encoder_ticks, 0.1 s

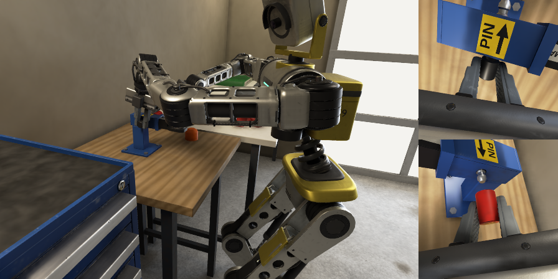R joints 96 81 -110 124 69 -21 145, 471 -227 117, 67 52 -54, 72 -25 65, 25. L joints 83 -7 -72 63 70 -91 136, 506 -116 122, 17 -15 -97, -92 32 -21, 22. Torso joints 341. Base. Camera 282 782 426, -1 -93 -37, -100 0 4
3135,2971,799,3457,2838,1811,3701,25,2994,1968,1226,2760,2840,1012,3600,22,341,0,0,2048

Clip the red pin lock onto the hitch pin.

3135,2972,799,3458,2838,1811,3701,0,2995,1954,1226,2751,2837,1013,3606,0,341,0,0,2048
